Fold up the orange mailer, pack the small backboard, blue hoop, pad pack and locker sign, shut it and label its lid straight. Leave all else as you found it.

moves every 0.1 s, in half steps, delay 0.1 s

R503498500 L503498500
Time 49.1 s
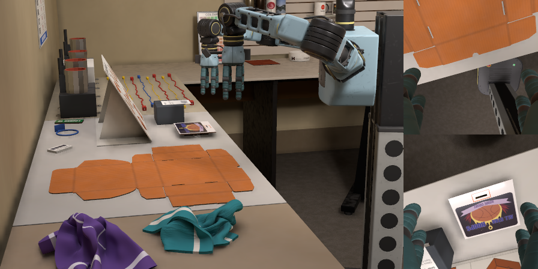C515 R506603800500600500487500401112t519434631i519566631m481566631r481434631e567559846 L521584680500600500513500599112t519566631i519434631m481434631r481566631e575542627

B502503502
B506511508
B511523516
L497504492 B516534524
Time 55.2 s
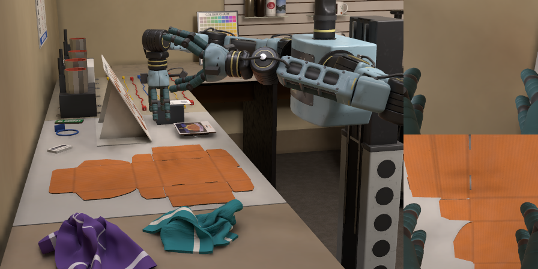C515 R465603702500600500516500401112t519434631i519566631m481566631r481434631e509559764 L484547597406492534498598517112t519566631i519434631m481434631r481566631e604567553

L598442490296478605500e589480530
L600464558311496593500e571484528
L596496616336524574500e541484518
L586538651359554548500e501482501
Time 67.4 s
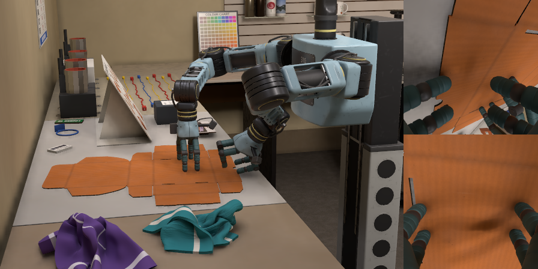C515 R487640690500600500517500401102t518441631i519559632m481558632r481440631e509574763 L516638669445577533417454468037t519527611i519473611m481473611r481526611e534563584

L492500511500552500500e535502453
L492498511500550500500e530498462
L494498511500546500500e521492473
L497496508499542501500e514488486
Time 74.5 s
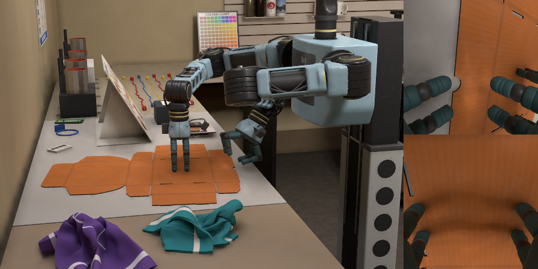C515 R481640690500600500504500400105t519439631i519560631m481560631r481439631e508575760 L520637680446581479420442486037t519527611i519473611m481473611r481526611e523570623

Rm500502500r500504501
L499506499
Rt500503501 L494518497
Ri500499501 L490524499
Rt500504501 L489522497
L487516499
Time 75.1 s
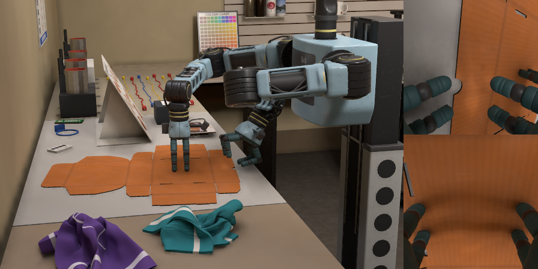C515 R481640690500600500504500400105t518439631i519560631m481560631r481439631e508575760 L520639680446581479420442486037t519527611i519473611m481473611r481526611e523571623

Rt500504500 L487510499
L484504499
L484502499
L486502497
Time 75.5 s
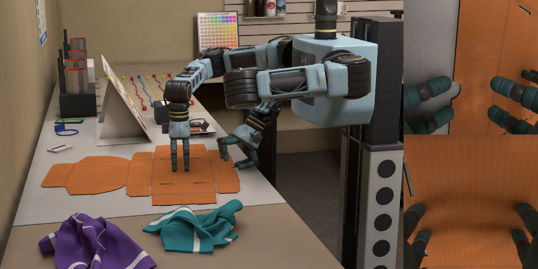C515 R481640691500600500504500400105t519440631i519561631m481560631r481440631e508575760 L518641680446581480419443486037t519527611i519473611m481474610r481526611e524572623

L486502497
L486500497499498504500
Rt500503502i500498501 L487496499497498508500
L489492497499498513500
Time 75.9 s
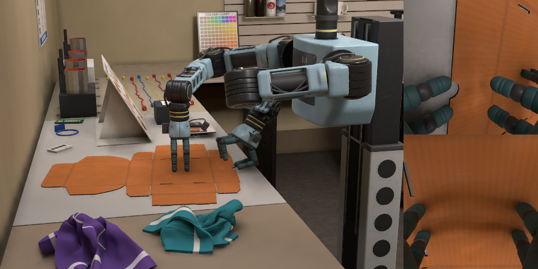C515 R481640690499600500504500400105t519440630i519561631m481561631r481440631e508575761 L517640680446582480419443486037t519527611i519473611m481473611r481526611e524571622

Rm500501501r500504502 L489490497501498516500
L490490496511496517500m500502498
L489490494523494517500m500503497
Rm500501500 L489492494524492516500m500504496
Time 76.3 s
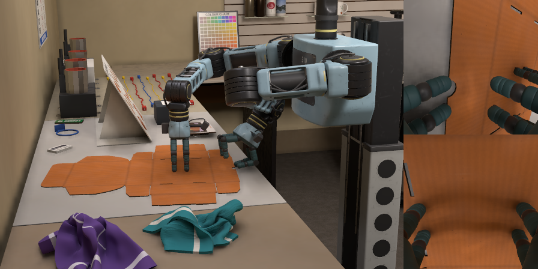C515 R480640690500600500504500400105t518440631i519561631m481561632r481440631e508575760 L517639680440578481423438486037t519527611i519473611m481470613r481526611e523571623

L489496494517494511500m500505496
Rr500504501 Lm500505496
Ri500498500 Lm500505496
Rm500500499 Lm500505496
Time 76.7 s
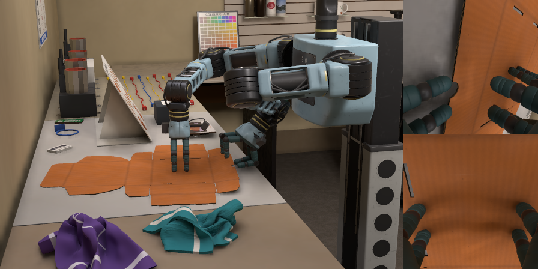C515 R480640690499600500504500400105t518440631i519560631m481561632r481440632e508575760 L517638679436576489427435478037t519527611i519473611m481472612r481526611e523571620

Lm500505496
hold
Lm500504496
Rt501504500r500504500
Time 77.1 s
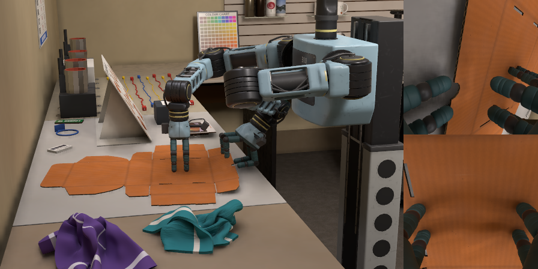C515 R480640690499600500504500400105t518440631i519561631m481561631r481440631e508575760 L517638679436576489427435478037t519527611i519473611m481473611r481526611e523571620

Rm500499500 L487500499507496504500
Ri500497501 L486500494523496508500
L484498493535496510500m500502498
Ri500497502 L484496493538496510500m500502499
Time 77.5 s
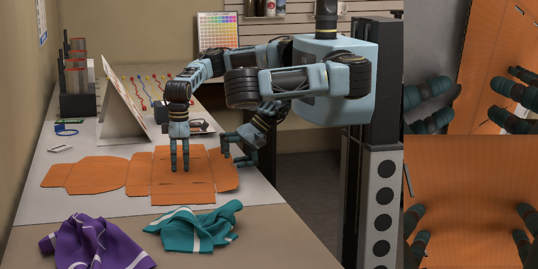C515 R480640690500600500504500400105t518440630i519561630m481561630r481440631e508575760 L517638680435575491428435476037t519527611i519473611m481475609r481526611e523571618

Rt501503502 L493496496534500508500m500498502e506498455
Ri500496502m500498501r500504502 L497498497534506508500m500497503e507494451
L494498500533518507500
Rr500504502 L492500500523532503500
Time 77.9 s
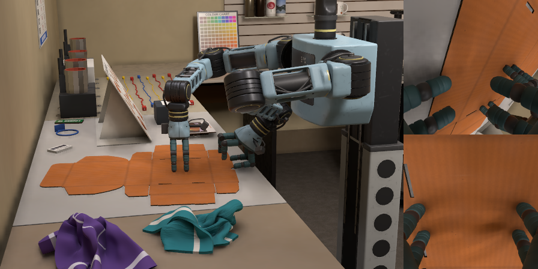C515 R480640690500600500505500400105t519439631i519561631m481561630r481440630e508575760 L515637679430571508432438461037t519527611i519473611m481475609r481526611e524570609

Rm500499501 L492498503511544497500
Rt501504501 L489498506504552496500e520450438
L490498507500556494500
L490500507500556494500e525460443
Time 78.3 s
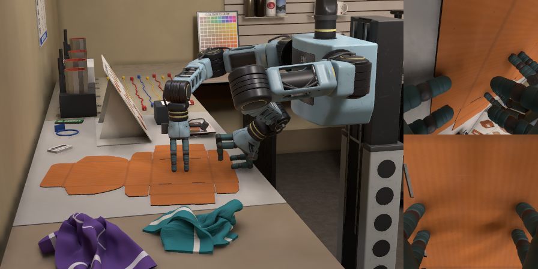C515 R480640690500600500505500400105t519439631i519560631m481560631r481439631e508575760 L513637680433569528426441468037t519527611i519473611m481474611r481526611e527565598

L492498508499556493500e530482439
L494498508496554493500e527490448
Rt500504502 L494498508489546494500e516490473
Rr500505502 L497496508475528500500e494476517
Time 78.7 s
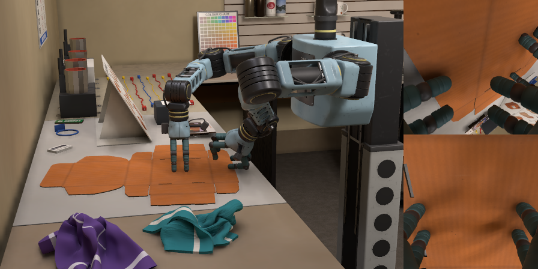C515 R480640690500600500505500400105t519439631i519560631m481560631r481440631e508575761 L512637682448572547417444495037t519527611i519473611m481474611r481527611e531560589

Rt500505502 L496494507463508506500e477464557
L496492507458494511500e469458579
L496492504463490511500e475466576
L497496503477492508500e484480552
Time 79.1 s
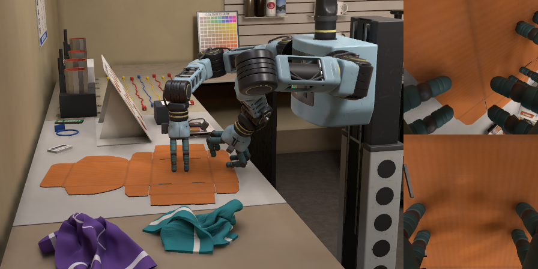C515 R480640690500600500505500400105t519439631i519560631m481560631r481439631e508575760 L512636683454579539419444517037t519527611i519473611m481474611r481527611e529555595

Rt500505501r500505501
hold
hold
Rm500498500
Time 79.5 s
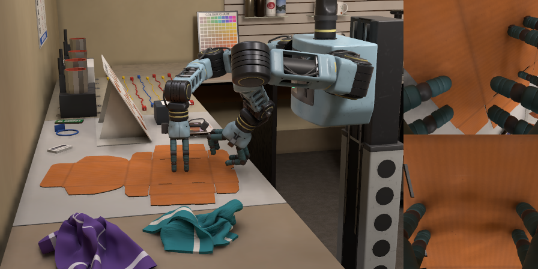C515 R480640690500600500505500400105t519440631i519561631m481561631r481440631e508575760 L511636683450581530420443520037t519527611i519473611m481474611r481527611e527553602

Ri500496501 L501500499
L520498489499496499500
L542496475496492499500
Ri500496501m500498501 L548500458490476499500
L538504448482456499500e490506530
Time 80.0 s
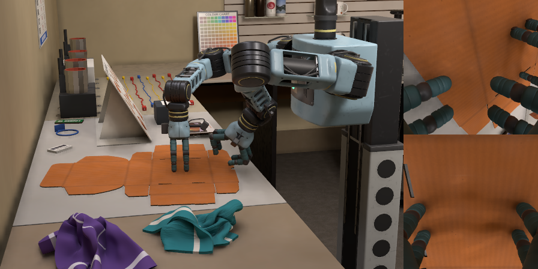C515 R480640690500600500505500400105t519440631i519561631m481560631r481440631e508575760 L514635681449581528420444519037t519527611i519473611m481474611r481527611e527553601

L523508443476438501500e483512551
L513510445475432506500e483520568
L504516459480448506500
L497524477
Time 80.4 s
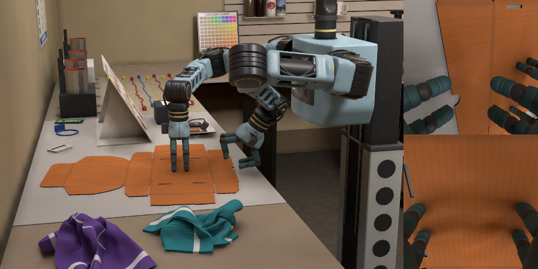C515 R480640690500600500505500400105t519440631i519561631m481561631r481440631e508575760 L519637671444583503417444500037t519527611i519473611m481474611r481527611e525555607

L493524490
L489522497
L487514499
Ri500495501 L486508500
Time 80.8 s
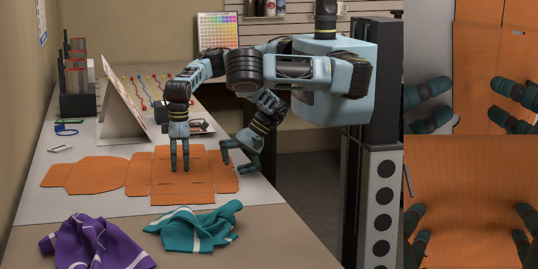C515 R480640690500600500505500400105t519440631i519561631m481561631r481440631e508575760 L518640668443582492418443492037t519527611i519473611m481474611r481527611e524558611

L487504499
Rm500497501 L487502499
Rt501505501i500495502 L487502499
L487502499499498501500m500499501
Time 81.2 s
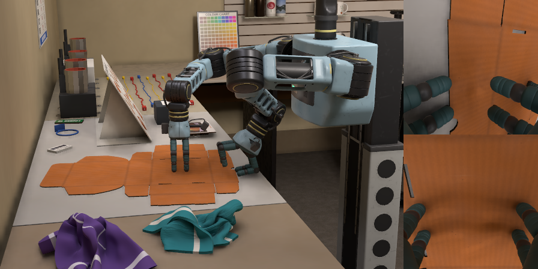C515 R480640690500600500504500400105t518440631i519560631m481561631r481440631e508575760 L517641668444582492418443492037t519527611i519474611m481474610r481527611e524558611

L489498497499498504500
Rr500504501 L489494497499498507500
L490492499499498510500
L490490499499498513500
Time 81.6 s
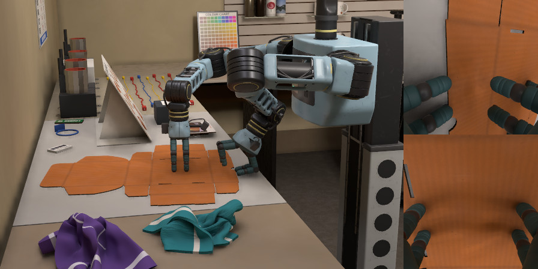C515 R480640690499600500504500400105t519440631i519561631m481560631r481440631e508575760 L516640668443582492419442493037t519527611i519474611m481472612r481527611e524558611

L490486499499498516500m500502498
Rr500504502 L490484499499498516500m500503497
L487482499m500504497
L486482500m500505496
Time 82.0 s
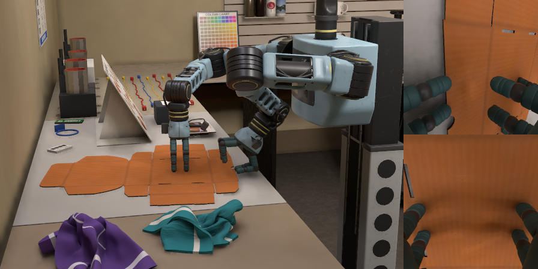C515 R480640690500600500504500400105t519440631i519560631m481560631r481440631e508575760 L516638668437577491423437494037t519527611i519474611m481470613r481527611e524557613

L483482500
Rm500497501 L482482499m500506495
L479480499m500506495
Rm500498501 L477482500m500506495
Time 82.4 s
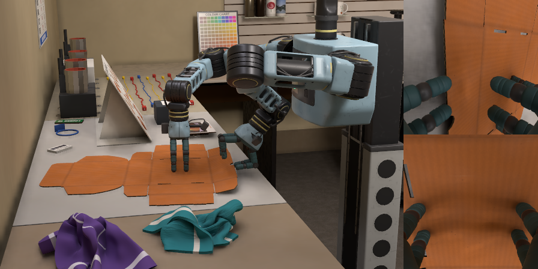C515 R480640690499600500504500400104t519440631i519560631m481560631r481439631e508575760 L516635668436576491424436494037t519527611i519474611m481471613r481527611e525555612

Rt500505502r500505501 L479486501m500505495
Lm500504496
L484498501
Lm500501499
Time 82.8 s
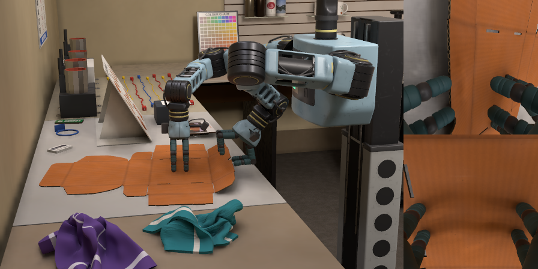C515 R480640690499600500504500400104t519440631i519560631m481560631r481439631e508575760 L514632668436576491424436494037t519527611i519474611m481475609r481527611e525554610

Lm500500501
L489502500500496503500m500499502
Lm500498503
Lm500497504
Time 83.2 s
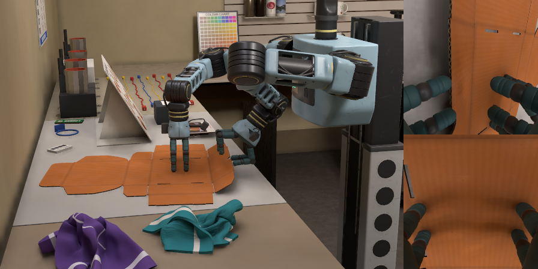C515 R480640690499600500504500400104t519440631i519560631m481560631r481440631e508575760 L514632668436576491424435494037t519527611i519474611m481477607r481527611e525554611

Rt500504501 L486500500
L477494497500498503500m500496505
L466488494500500500500
L459488496500498497500m500497504
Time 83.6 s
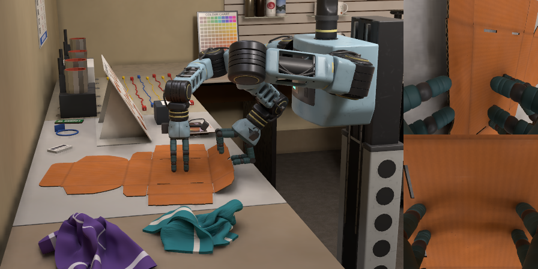C515 R480640690499600500504500400104t518440631i519560631m481560631r481440631e508575760 L514632668436576492424435494037t519527611i519474611m481475609r481527611e525553610

Rr500503501 L469488497501500493500m500499500e507482479
L472488500500500492500m500501499
L470490499501500490500
L467494499501498487500
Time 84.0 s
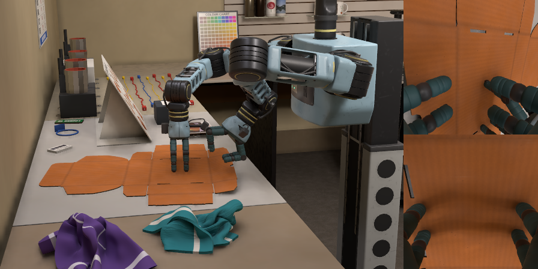C515 R480640690500600500504500400104t518440631i519560631m481560631r481440631e508575760 L507629667438578491422438494037t519527611i519474611m481473612r481527611e526551607

Rt501504501m500498500 L463496497504502487500
L456498496506510486500
L456498493507514487500
L469498494
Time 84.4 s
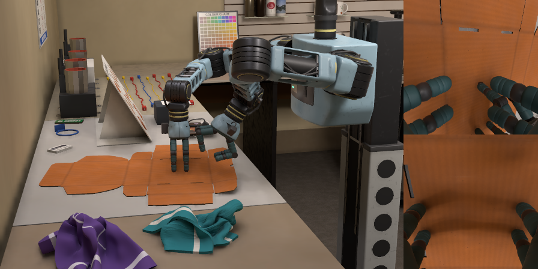C515 R480640690500600500504500400104t519440631i519560631m481560631r481440631e508575760 L500629667445583495417445495037t519527611i519474611m481473611r481527611e527550602

L486500497503506497500
Rm500499501
hold
hold
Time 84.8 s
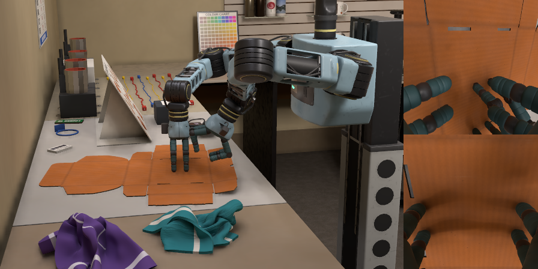C515 R480640690500600500504500400104t519440631i519560631m481560631r481440631e508575760 L497629666447585498415447497037t519527611i519474611m481473611r481527611e529550598

L527504501500500503500
L554506503
L588512506500500506500e493502521
L602522506499500507500e487510538
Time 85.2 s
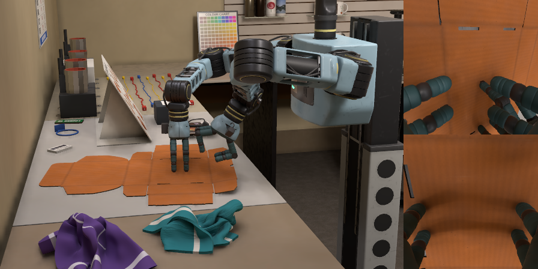C515 R480640690500600500504500400104t519440631i519560631m481560631r481440631e508575761 L501629667446584498416446497037t519527611i519474611m481473611r481527611e529550599

Rt500503502 L591550506499500507500e480530545
Rm500499500 L564574504e479548544
L528566503
L501538501
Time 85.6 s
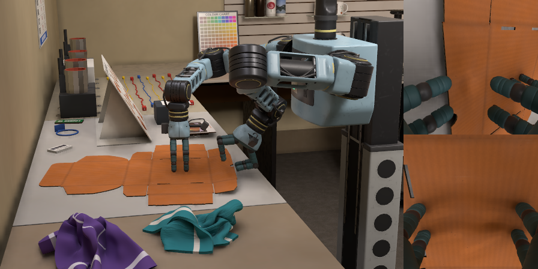C515 R480640690500600500504500400104t518440632i519560631m481560631r481440631e508575760 L517638667442582498418442497037t519527611i519474611m481473611r481527611e526555606

L486514500
Ri500496501 L479504499
Rt501504501m500500501 L479502499
L480502500
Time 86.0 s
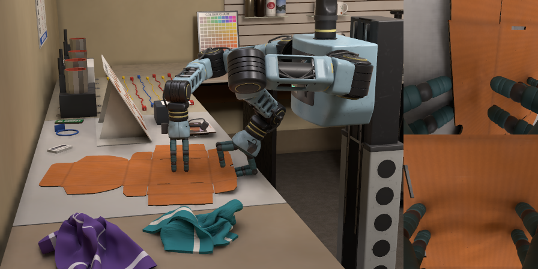C515 R480640690500600500504500400104t518440632i519560631m481560631r481440631e508575760 L516641667443582498418443497036t519527611i519474611m481474610r481527611e525558607

Rt501504500r500503501 L483498500m500499501
L484496499
Rt501503500 L484492499i500499501
Rm500500499 L484490499i500499500m500499500
